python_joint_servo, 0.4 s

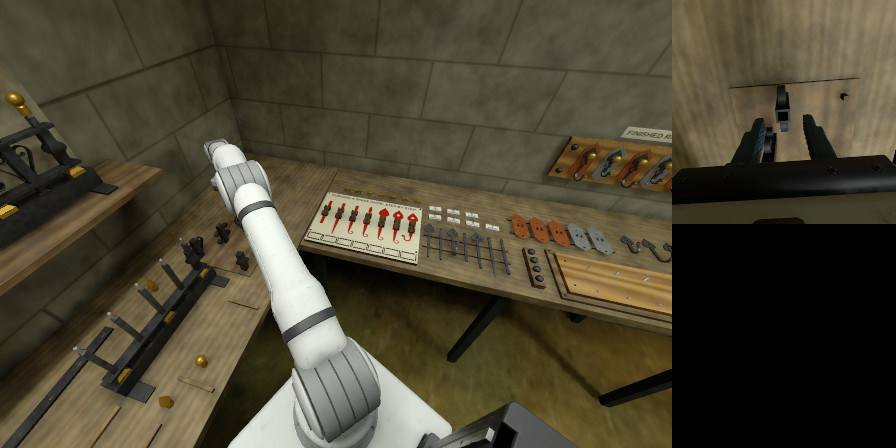R joints 18 65 44 0 70 46, 767 -228 127, 1 -1 -100, -90 -44 0, 43. Torso joints 539. Base. Camera -21 89 774, 48 -53 -70, -74 -67 0
arm.servo_j([0.310, 1.142, 0.775, -0.005, 1.216, 0.803])
arm.gripper.move(0.043)
torso.move(0.539)
base.move(0.000, 0.000, 0.000)

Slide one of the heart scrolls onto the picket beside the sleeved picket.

arm.servo_j([0.307, 1.174, 0.772, -0.005, 1.188, 0.815])
